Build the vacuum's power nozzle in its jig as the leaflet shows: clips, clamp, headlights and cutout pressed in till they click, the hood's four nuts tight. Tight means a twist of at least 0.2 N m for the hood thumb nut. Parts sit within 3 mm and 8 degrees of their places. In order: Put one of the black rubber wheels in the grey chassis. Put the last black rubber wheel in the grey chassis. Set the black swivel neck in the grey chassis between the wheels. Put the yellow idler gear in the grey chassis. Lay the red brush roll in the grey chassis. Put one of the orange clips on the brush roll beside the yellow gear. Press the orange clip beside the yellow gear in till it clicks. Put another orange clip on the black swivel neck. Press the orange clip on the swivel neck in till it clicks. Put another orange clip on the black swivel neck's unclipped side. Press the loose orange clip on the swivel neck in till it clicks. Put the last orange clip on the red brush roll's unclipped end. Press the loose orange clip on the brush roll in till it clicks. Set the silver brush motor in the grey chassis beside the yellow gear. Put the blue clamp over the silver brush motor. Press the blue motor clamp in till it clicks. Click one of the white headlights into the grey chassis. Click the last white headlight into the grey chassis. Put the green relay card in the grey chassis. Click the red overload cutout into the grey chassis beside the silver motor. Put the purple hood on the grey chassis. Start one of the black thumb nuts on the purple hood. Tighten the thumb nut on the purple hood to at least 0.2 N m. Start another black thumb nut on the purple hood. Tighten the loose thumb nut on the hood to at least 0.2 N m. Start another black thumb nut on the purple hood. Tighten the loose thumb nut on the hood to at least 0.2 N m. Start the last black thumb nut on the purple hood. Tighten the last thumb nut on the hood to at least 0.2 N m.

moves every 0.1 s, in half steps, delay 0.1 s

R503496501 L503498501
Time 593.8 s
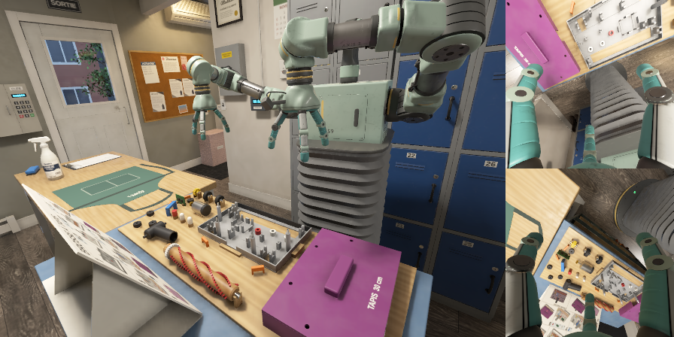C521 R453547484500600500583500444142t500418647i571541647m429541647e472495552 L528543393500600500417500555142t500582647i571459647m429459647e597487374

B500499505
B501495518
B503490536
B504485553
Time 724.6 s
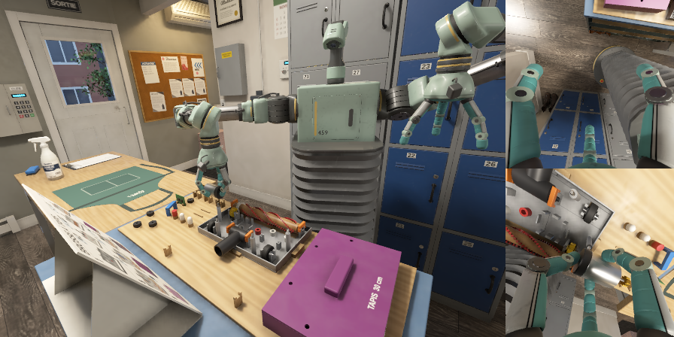C521 R469583420499600500423500564040t500475645i526514647m474515646e434529485 L613543390500600500400500504142t500582647i571459647m429459647e683493399

R616546423
R581568447
R547574473500500500500
R518556491
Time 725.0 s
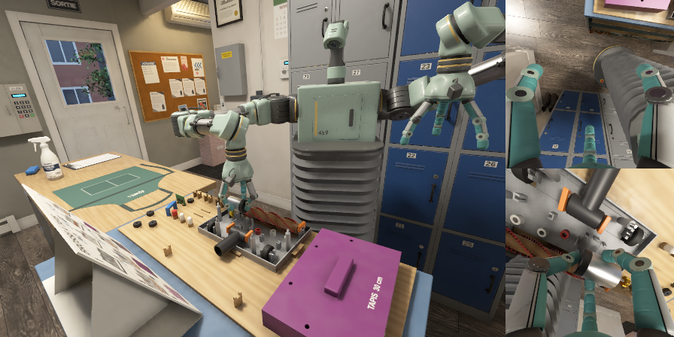C521 R487592408499600501423499564040t500476645i525515647m474515646e439533461 L614543390500600500400500504142t500582647i571459647m429459647e683493399

hold
hold
hold
Rt500511496m524492490
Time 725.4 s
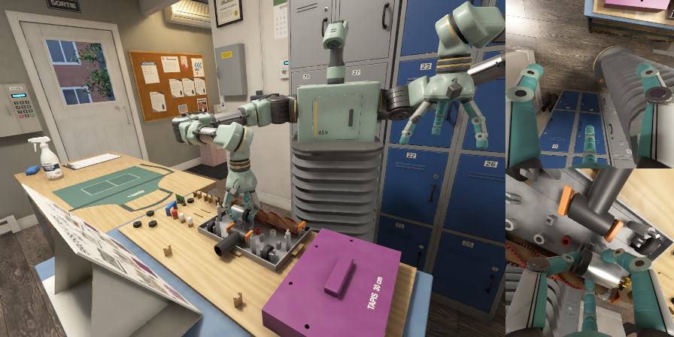C521 R488598407499600501423499564040t500476645i525515647m474515646e440537458 L614543391500600500400500504142t500582647i571459647m429459647e683493399

R501496502
hold
R499498503
hold
hold
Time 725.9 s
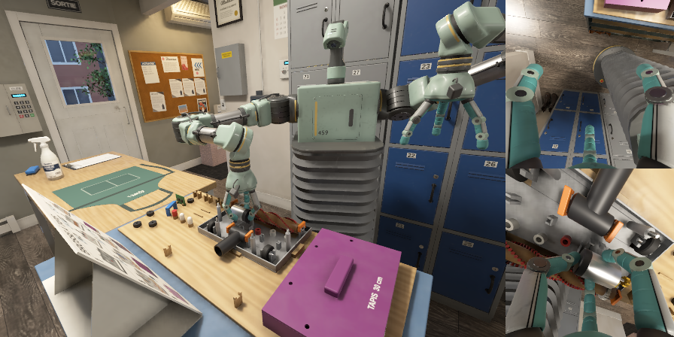C521 R488598407499600501423499564040t500476646i525515647m474515646e440537458 L614543390500600500400500504142t500582647i571459647m429459647e683493399

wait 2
R501498502
R503502501t500510496i475493489m524493490
R503504501
R504506503
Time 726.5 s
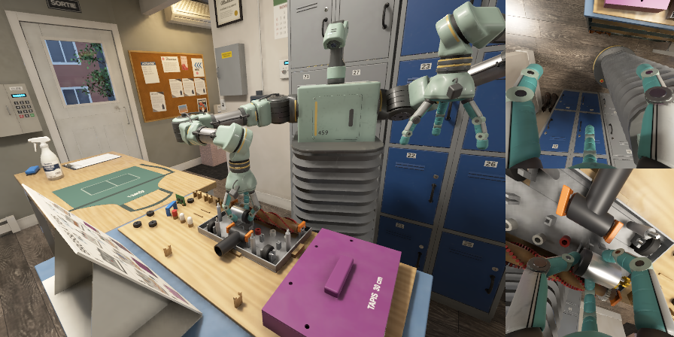C521 R487599407499600501423499564040t500476646i525515647m474515646e440537459 L614543391500600500400500504142t500582647i571459647m429459647e683493399

R502508504
R502508504
R501508502
R501506502
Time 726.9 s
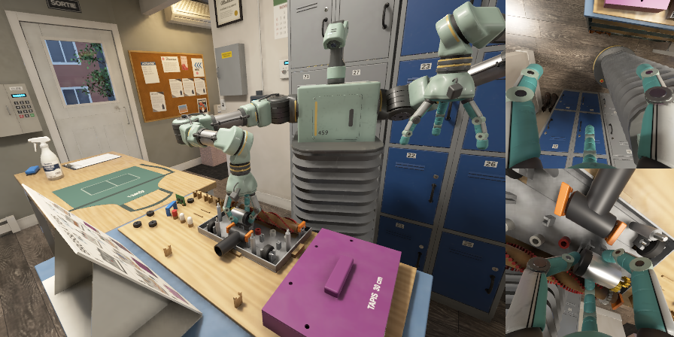C521 R488601407499600501423499564040t500476646i525515647m474515646e440538459 L614543391500600500400500504142t500582647i571459647m429459647e683493399

R501508502
R501506502t500509497m525493490
R501504502
hold
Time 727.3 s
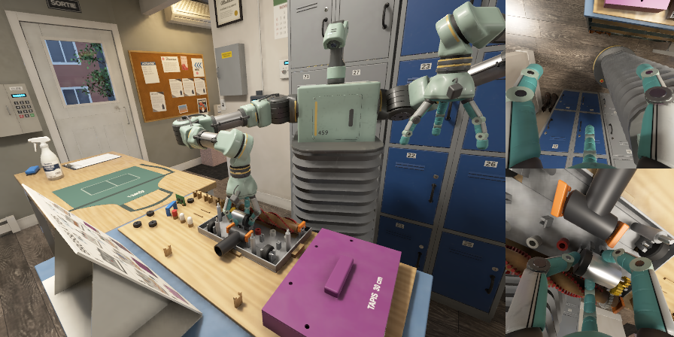C521 R488602407499600501423499564040t500476646i525515647m474515646e440539459 L614543391500600500400500504142t500582647i571459647m429459647e683493399

hold
Rt500504499i487496496m513496496
Rt500500499i499500500m500499500
Rt500499500i501501500m499501500
R501492502t500497500i502501500m498501500
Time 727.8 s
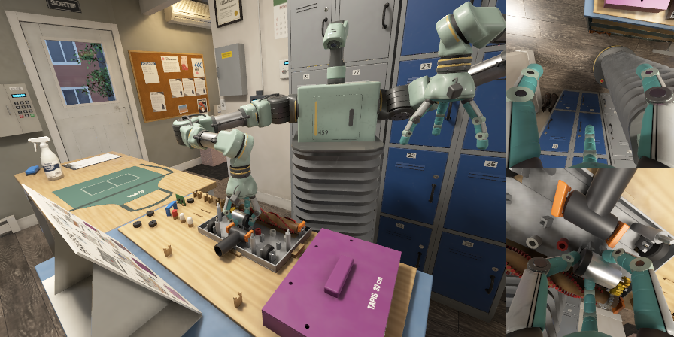C521 R488602407499600501423499564042t500475646i526515647m473515647e440539459 L614543391500600500400500504142t500582647i571459647m429459647e683493399

R499464503t500496500i503502500m498502500
R494434505t500501500i496498499m504498499
R464414522t500509498i487492496m513493496
R432416542t500516495i480488492m520489492
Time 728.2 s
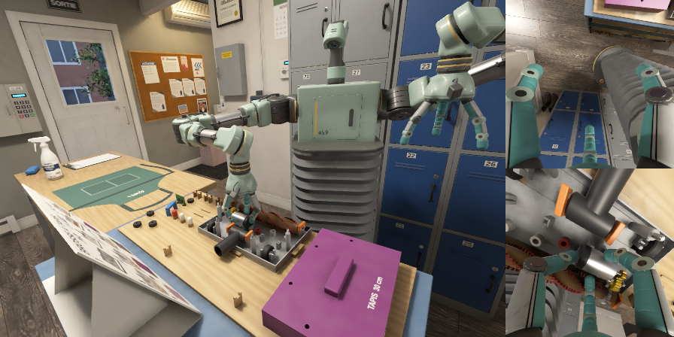C521 R487598407499600501423499564047t500472646i528516647m471516647e440537459 L614543390500600500400500504142t500582647i571459647m429459647e683493399

R395438562t500503501i497498501m503498501
R374462575t500500502i501500503m504498503
R361484581500502500500t500497504i503502505m496502505
R360492582t500502501i499499501m501499501
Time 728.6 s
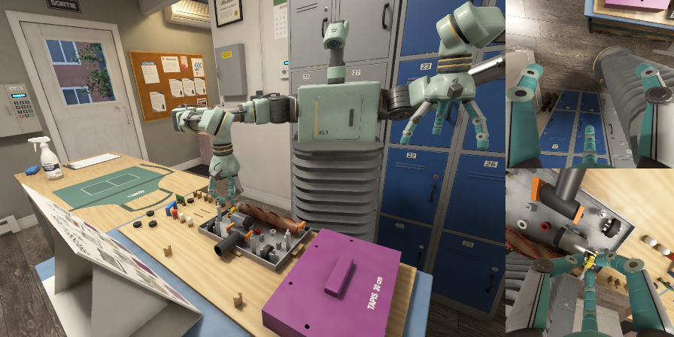C521 R473587416499600500423499564024t500480645i517510645m482510645e435530475 L614543391500600500400500504142t500582647i571459647m429459647e683493399

R360496582500502500500t500503499i495497498m504498498
R361498581t500510496i487493494m513493494
R361498581500502500500t500503499i497498499m503498499
R361500581t500507497i492496496m508496496
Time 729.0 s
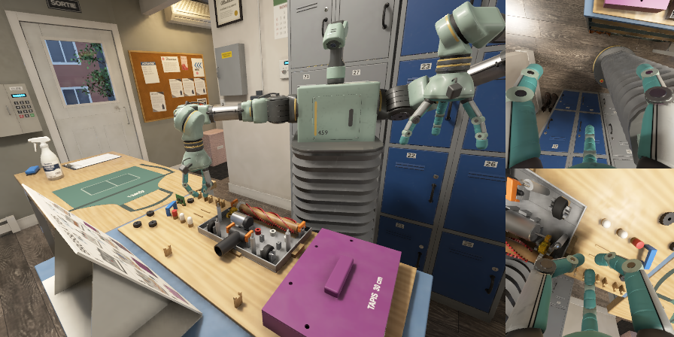C521 R449586429500600500424500564016t500484645i513508645m486508645e434529498 L613543391500600500400500504142t500582647i571459647m429459647e683493399

R367504578t500495502i506503503m495503503
R375516572i505503503
R406534555
R440548536
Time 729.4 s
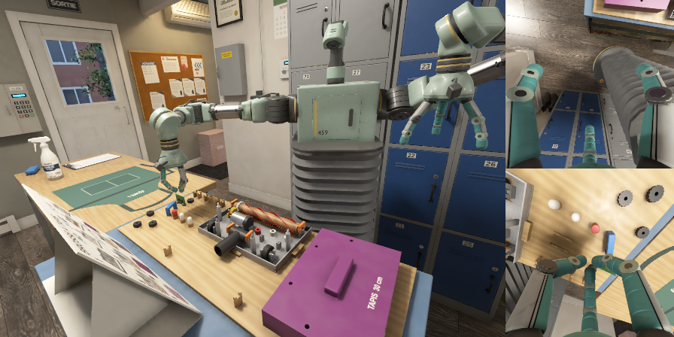C521 R426587442501600500424501565013t500485645i512507645m488507645e436529512 L613543391500600500400500504142t500582647i571459647m429459647e683493399

R473540518
hold
hold
hold
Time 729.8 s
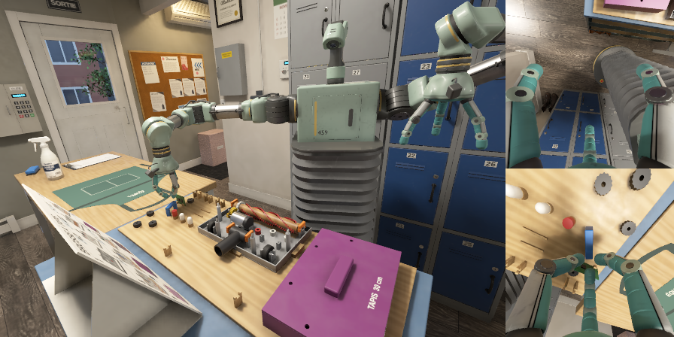C521 R417595447500600500424500565018t500482646i515508647m486509646e437529514 L613543391500600500400500504142t500582647i571459647m429459647e683493399

R504496503500502500500
hold
hold
hold
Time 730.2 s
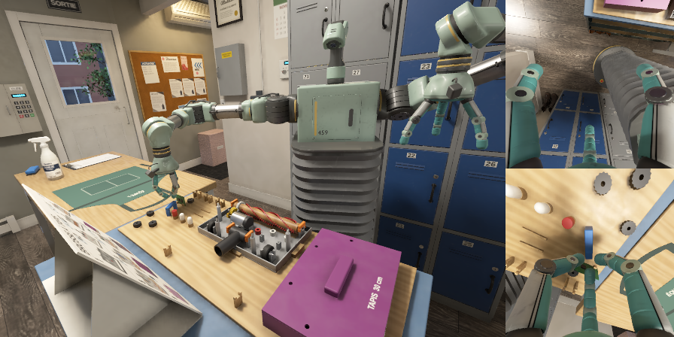C521 R417594447500600500424500565018t500482646i515509647m486509646e437529514 L614543391500600500400500504142t500582647i571459647m429459647e683493399

hold
R504496500
hold
R504496500
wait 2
R503510501
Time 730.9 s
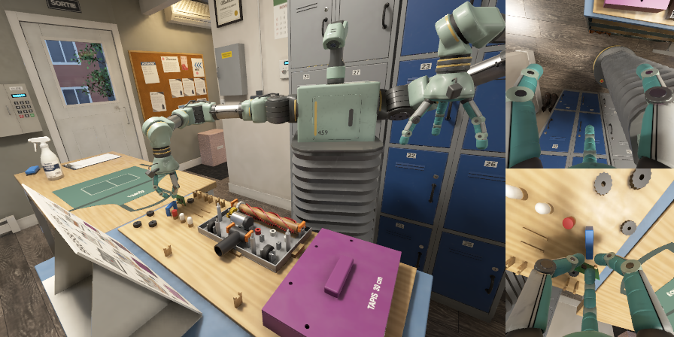C521 R418594447500600500425500566018t500482646i515509647m486509646e437529514 L613543391500600500400500504142t500582647i571459647m429459647e683493399

R504522503500498500500
R504532503
R504532503
R504526503
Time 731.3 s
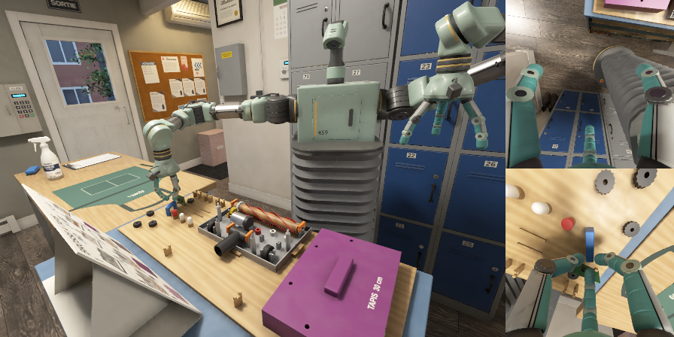C521 R418598447500600500424500565019t500482646i515509647m486509646e437529514 L613543391500600500400500504142t500582647i571459647m429459647e683493399

R504518503
hold
hold
hold
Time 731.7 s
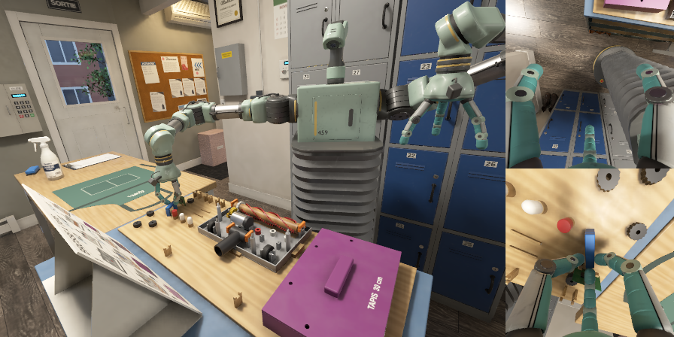C521 R418602447501600500424500565019t500482646i515509647m485509646e437530513 L613543391500600500400500504142t500582647i571459647m429459647e683493399

Rt500503500i497498500m503498500
Rt500504500i496497500
Ri496497500
Rt500500499i498499498
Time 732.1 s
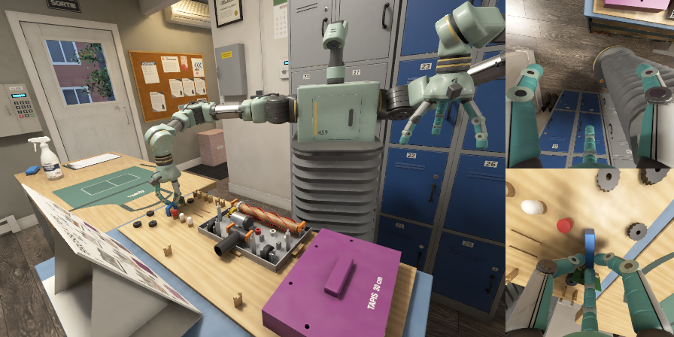C521 R418602447500600500424500565016t500484647i514508647m486508647e437530513 L613543391500600500400500504142t500582647i571459647m429459647e683493399

Rt500503498i494496496m506497497
Rt500507496i490494493m510494494
Rt500508496i489494494m510494494
hold
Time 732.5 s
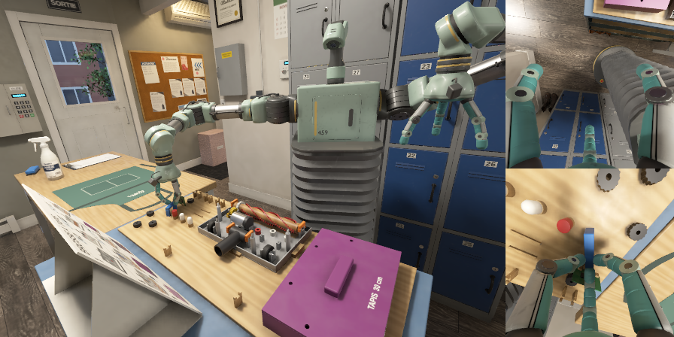C521 R418602447500600500424500565013t500484646i512507646m488507646e437530513 L613543391500600500400500504142t500582647i571459647m429459647e683493399

Ri491495496
hold
hold
R504464500i491494495
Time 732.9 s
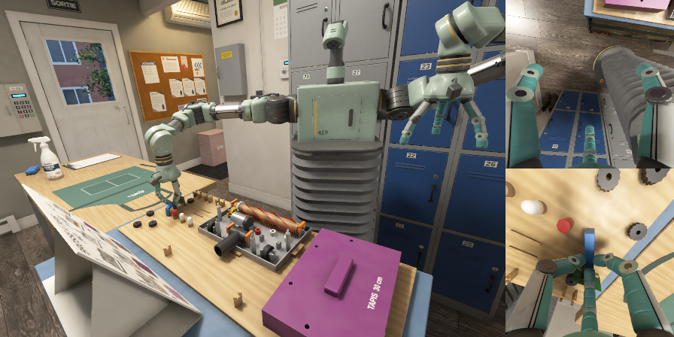C521 R418602447500600500424500565013t500485645i512507646m488507645e437530513 L613543391500600500400500504142t500582647i571459647m429459647e683493399

R510432497500502500500
R535402485498508501500
R566398472500516500500
R603418452500524500500
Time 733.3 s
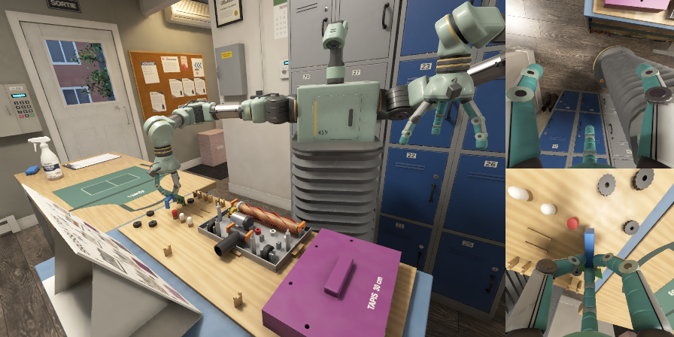C521 R421591445500600500426500567013t500485645i512507646m488507645e437529514 L613543391500600500400500504142t500582647i571459647m429459647e683493399

R629446440501528497500
R643474433499528498500
R647488433499528498500
R650496434499528498500e490498402 Le499500498
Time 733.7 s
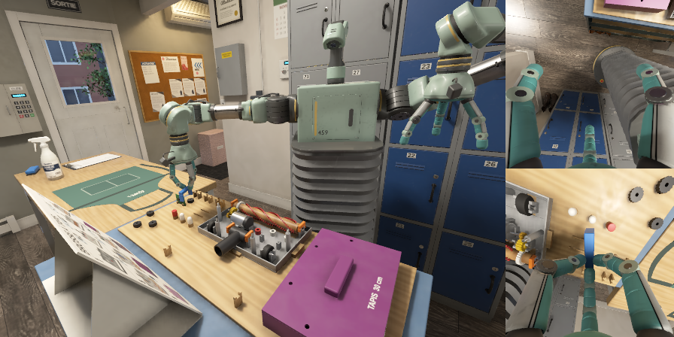C521 R441583435501600500437501577013t500485645i512507646m488507645e435529507 L614543391500600500400500504142t500582647i571459647m429459647e683493399

R650496434498528496500
R650496434498528496500
R648498434498530496500
R645506436499528498500
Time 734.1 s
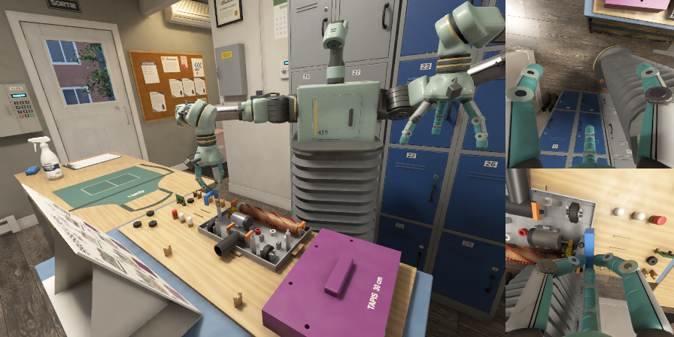C521 R466582424501600499450502587013t500485645i512507646m488507645e434529490 L613543391500600500400500504142t500582647i571459647m429459647e683493399

R633514440499526498500
R597536457499520498500
R559552476
R523546493
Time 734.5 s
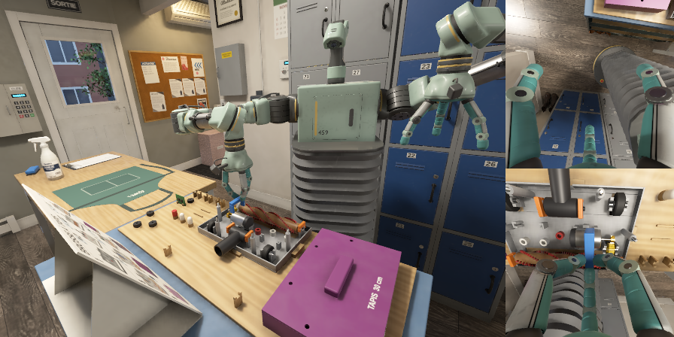C521 R487586414502600499463502593013t500485645i512507646m488507645e437531467 L614543390500600500400500504142t500582647i571459647m429459647e683493399

R507524501499502498500
hold
hold
hold
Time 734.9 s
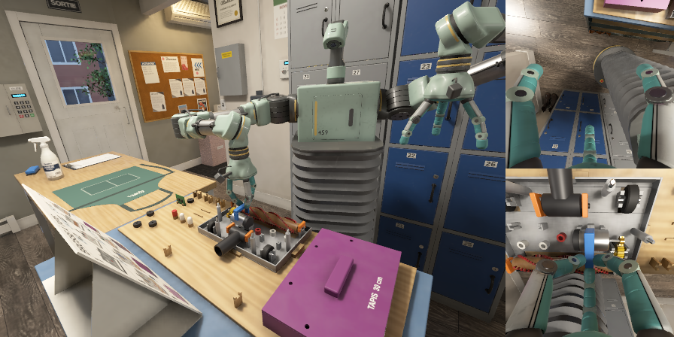C521 R488591414503600498464503593013t500485645i512507646m488507645e438535465 L614543391500600500400500504142t500582647i571459647m429459647e683493399

Ri492493495
hold
hold
R499498503
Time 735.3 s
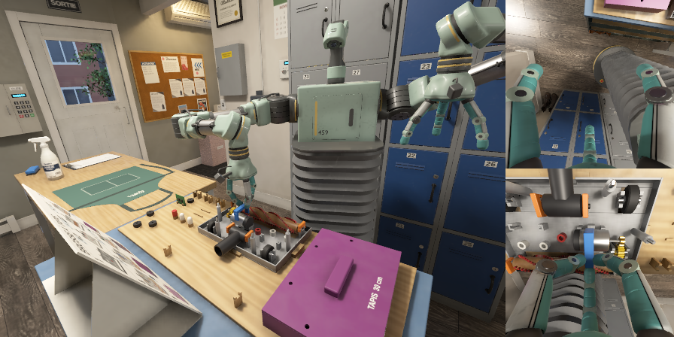C521 R489591413503600498464503593013t500484646i513506646m488507645e438535465 L614543390500600500400500504142t500582647i571459647m429459647e683493399

hold
hold
Rt500508497i491494495m508496496
hold
hold
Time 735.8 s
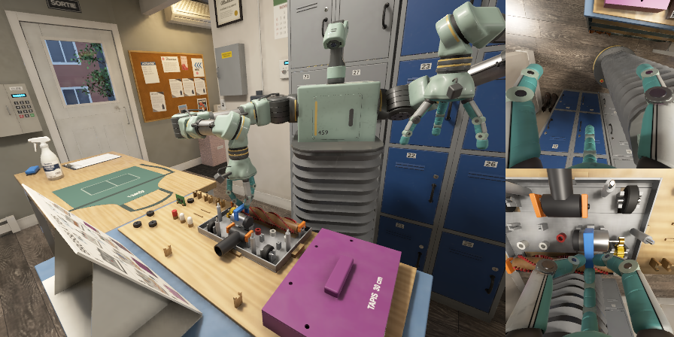C521 R488591413503600498464503593013t500484646i513506646m488507645e438535465 L614543391500600500400500504142t500582647i571459647m429459647e683493399

R501500502495504503500
R502502504492508502500
R502506504492508502500
R502508504
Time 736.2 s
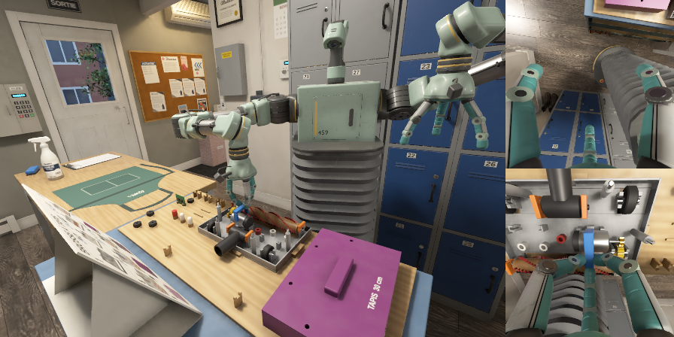C521 R488592413502600496466504594013t500485646i513506646m488507645e438535466 L614543390500600500400500504142t500582647i571459647m429459647e683493399

R501510502m507495496
R501510502
R501508502
R501508502
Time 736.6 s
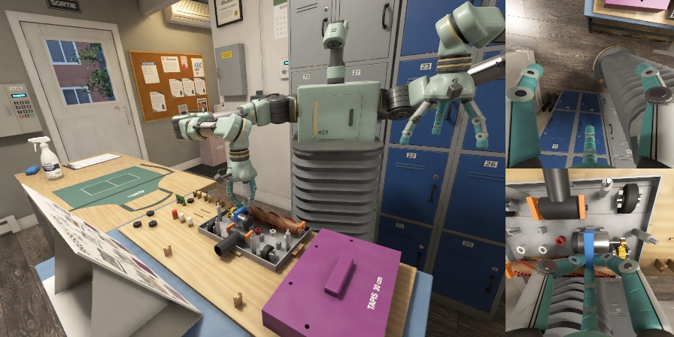C521 R488593414502600494468506594013t500485646i513506646m488507645e438536466 L614543391500600500400500504142t500582647i571459647m429459647e683493399

R501508502
R501508502t500506497i493495496m505496497
Rt500502499i498498499m502499499
Rt500499500i501500500m499500500
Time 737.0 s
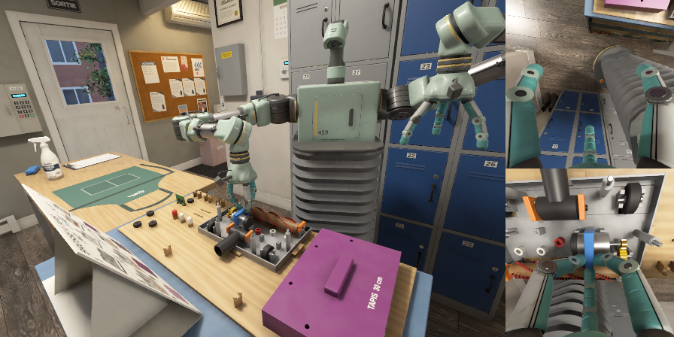C521 R488595413502600494468506594013t500484646i513506646m488506645e438537467 L614543391500600500400500504142t500582647i571459647m429459647e683493399

Rt500498500i502501500m498501500
Rt500497500i503502500m497502500
hold
hold
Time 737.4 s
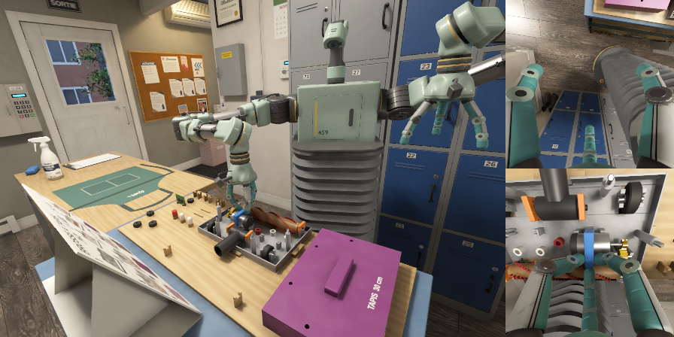C521 R488596413502600494468506594018t500482646i514508646m486507645e438537467 L614543391500600500400500504142t500582647i571459647m429459647e683493399

Ri502501500m498501500
Rt500499500i502501500m498501501
R501488502m498501501
R500478500i501501500m499501501
R494474492501500502500
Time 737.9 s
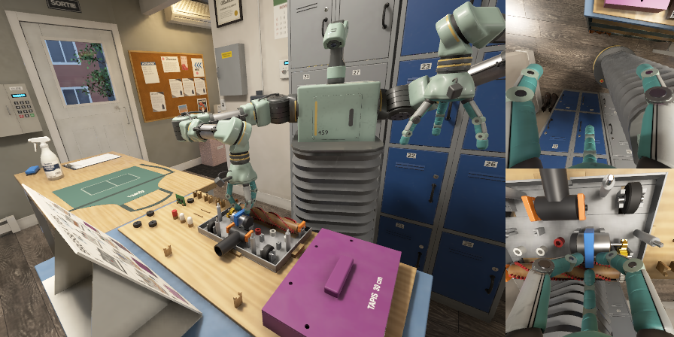C521 R488595413502600494468506594024t500480646i517509646m483509646e438537466 L614543391500600500400500504142t500582647i571459647m429459647e683493399

R487478482504500503500
R480486472505500502500
R476492469507500501500
R474496470507500501500
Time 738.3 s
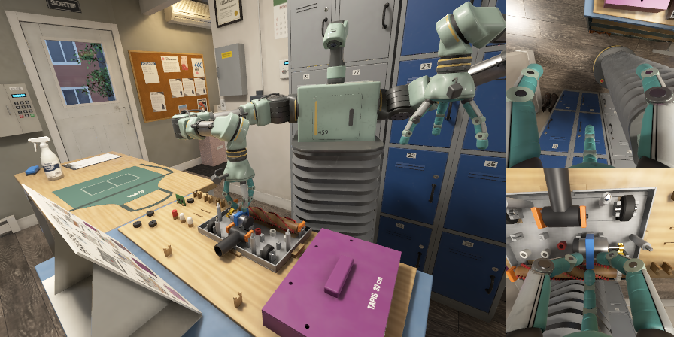C521 R486592410501600496468504595024t500480646i518510646m483510647e438535465 L614543391500600500400500504142t500582647i571459647m429459647e683493399

R477498471505500502500
R484498481
R491498491503500501500
hold
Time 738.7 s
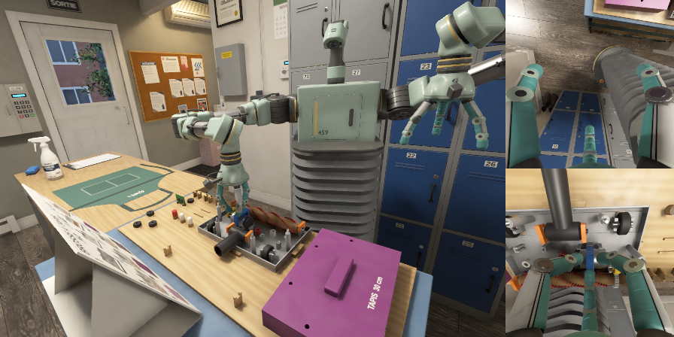C521 R482592406500600500468500595024t500480646i518510646m483510647e439534462 L614543390500600500400500504142t500582647i571459647m429459647e683493399

R501498502
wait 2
R501504502
R501508502
R501514502
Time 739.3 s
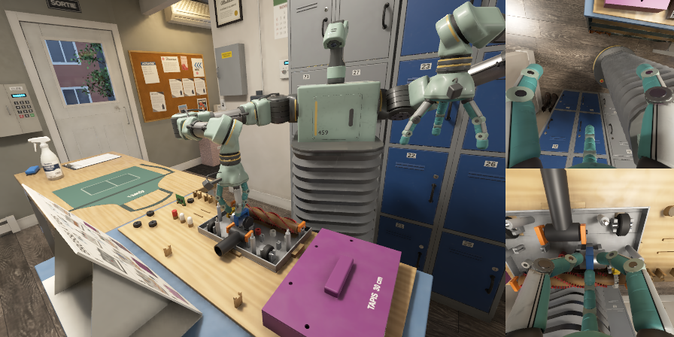C521 R482592406500600500467500595024t500480646i518510646m483510647e439534461 L614543391500600500400500504142t500582647i571459647m429459647e683493399

R501514502
R501516502
R501518502m498501501
R499520503m497502502
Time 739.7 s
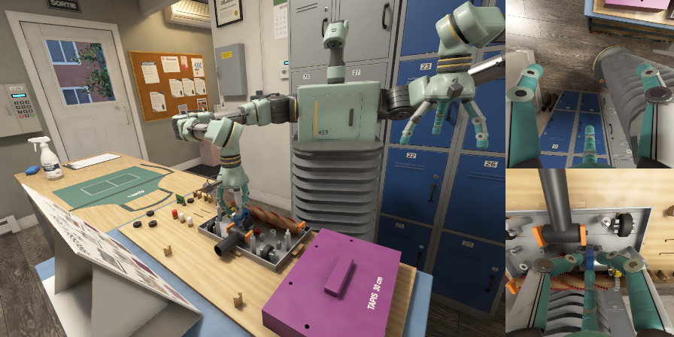C521 R482594406500600500468500595023t500480646i518510646m485509645e439535461 L614543391500600500400500504142t500582647i571459647m429459647e683493399

R498520501m496502503
Rm494503504
Rm493503505
R496506500m492503506
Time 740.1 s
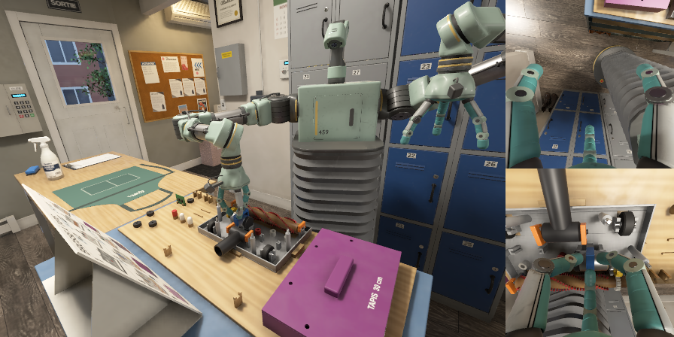C521 R482595406501600501468500595022t500480646i518510646m486509643e439536461 L614543391500600500400500504142t500582647i571459647m429459647e683493399

R496494500m492503507
R496486500m492503507
R499480503
Rm493503503
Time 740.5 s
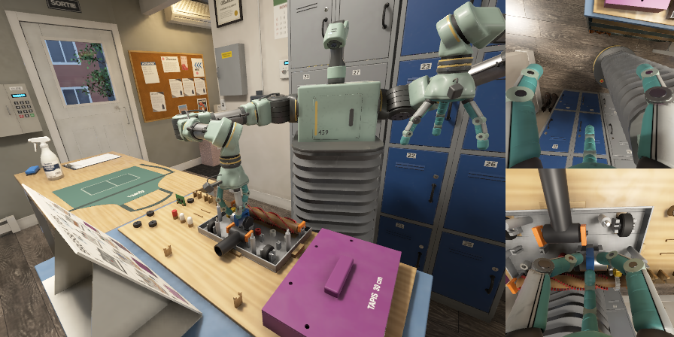C521 R482594405501600501468500595025t500480646i518510646m483510647e439535461 L614543390500600500400500504142t500582647i571459647m429459647e683493399

R503486505m497501501
R502492504498500501500m503499498
Rm505498497
hold
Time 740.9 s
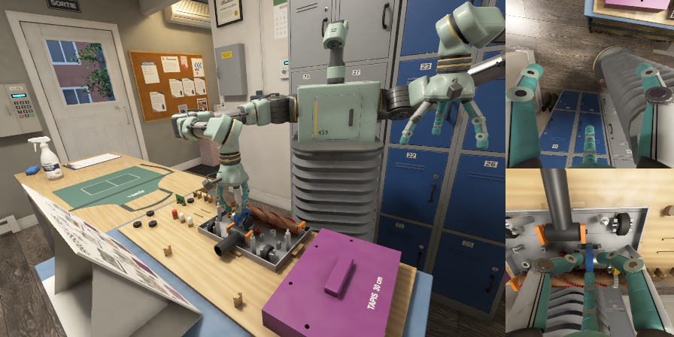C521 R482592406500600500468500595028t500480646i518510646m477512650e439534461 L614543391500600500400500504142t500582647i571459647m429459647e683493399

R498496501500502500500
R483484506500512500500
R461472512500528500500
R426472523500552500500
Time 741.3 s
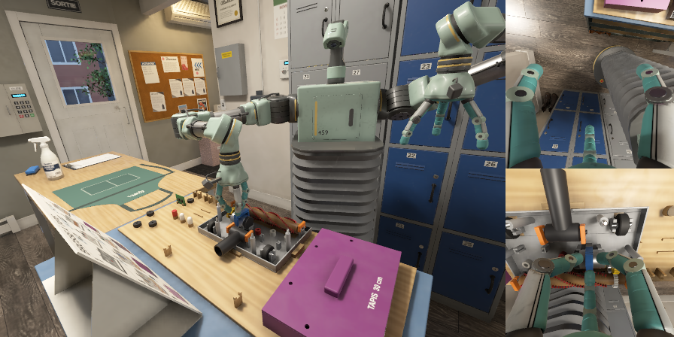C521 R481591406500600500469500595025t500480646i518510646m481511647e439534462 L614543390500600500400500504142t500582647i571459647m429459647e683493399

R395480531500574500500
R372492538500590500500
R362498541500598500500
R364508540500596500500
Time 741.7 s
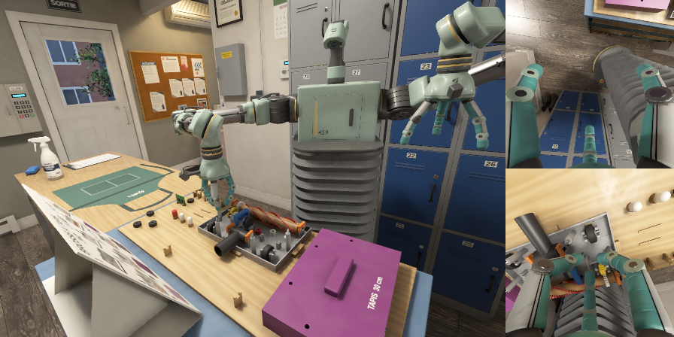C521 R466588410500600500505500600025t500480646i518510646m482511647e436532474 L614543391500600500400500504142t500582647i571459647m429459647e683493399

R375520536501590502500
R408538527501570502500
R444550518501546502500
R476540510499522503500
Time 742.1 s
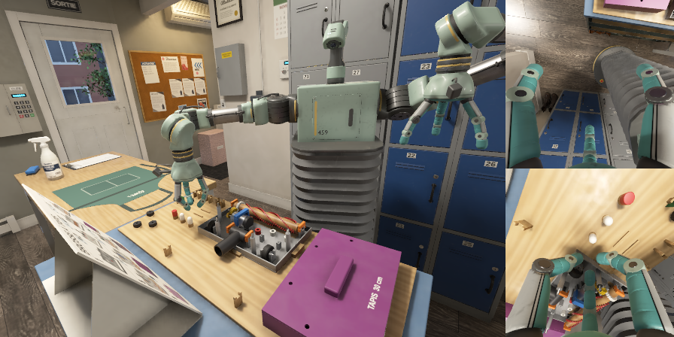C521 R444591416501600500555499583025t500480646i518510646m482511647e434533485 L613543391500600500400500504142t500582647i571459647m429459647e683493399

hold
hold
R503498501500500500500
hold
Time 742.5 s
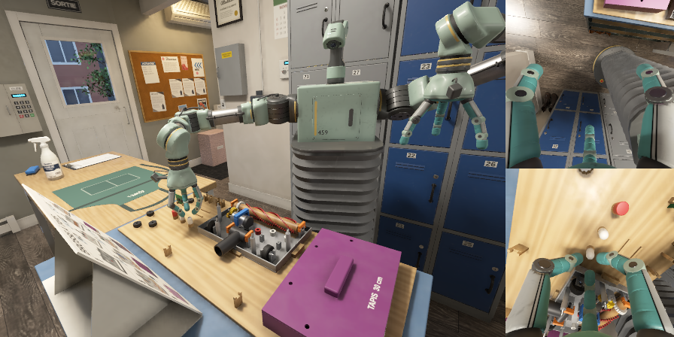C521 R441596417500600500563500577025t500480646i518510646m482511647e434534487 L613543391500600500400500504142t500582647i571459647m429459647e683493399

hold
R503510501
R502524504
R502534504
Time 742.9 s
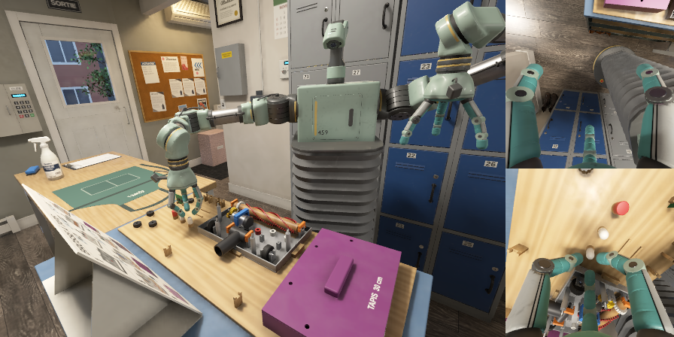C521 R441597417500600500563500577025t500480646i518510646m482511647e434535487 L614543391500600500400500504142t500582647i571459647m429459647e683493399

R502536504
R503528501
R503518501
R503508501
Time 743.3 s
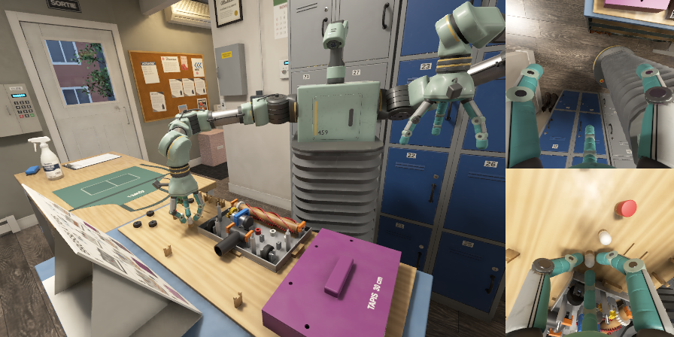C521 R441603417500600500563500577025t500480646i518510646m482511647e434536487 L613543391500600500400500504142t500582647i571459647m429459647e683493399

hold
hold
Rt500503500i497499500m505497499
Rt500504500i496498500
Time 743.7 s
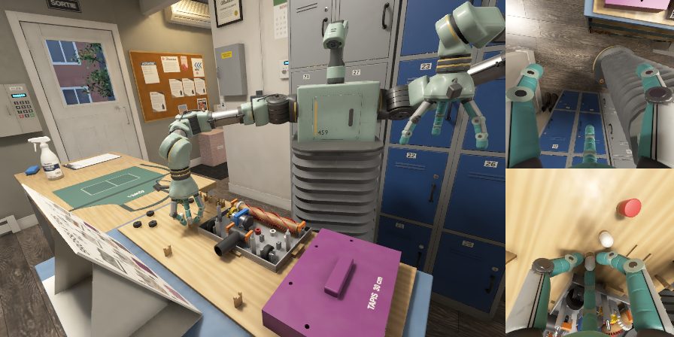C521 R441605417500600500563500577025t500480646i518510646m482511647e434537487 L614543391500600500400500504142t500582647i571459647m429459647e683493399

hold
Rt500504500i496498500m504498500
Rt500504500i496498500m504498500
Rt500504500i496498500
